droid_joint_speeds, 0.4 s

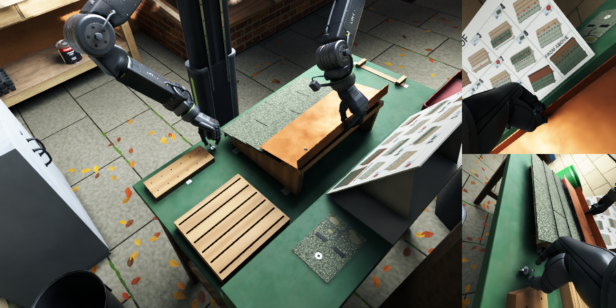R joints 36 71 -113 109 -53 -31 88, 276 -298 857, 24 -19 -95, 64 77 0, 13, tips 12 21 104, 13 57 105, 5 37 63, -8 34 55, -18 33 50. L joints 77 1 -115 62 49 -55 89, 599 -34 985, -4 2 -100, -100 -7 4, 0, tips 13 -33 104, 21 -42 105, 5 -43 105, -8 -36 47, -19 -35 43. Torso joints 925. Base. Camera 899 -661 1625, -53 37 -76, 64 76 -8

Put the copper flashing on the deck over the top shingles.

[0.00, 0.00, 0.00, 0.00, 0.00, 0.00, 0.00, 0.84, 0.000, 0.000, 0.000, 0.000, 0.000, 0.000, 0.000, 0.000, 0.000, 0.000, 0.000, 0.000, 0.000, 0.000, 0.000, -0.01, 0.01, -0.01, 0.03, -0.03, -0.01, 0.04, 1.00, 0.000, 0.000, 0.000, 0.000, 0.000, 0.000, 0.000, 0.000, 0.000, 0.000, 0.000, 0.000, 0.000, 0.000, 0.000, 0.000, 0.000, 0.000, 0.000]
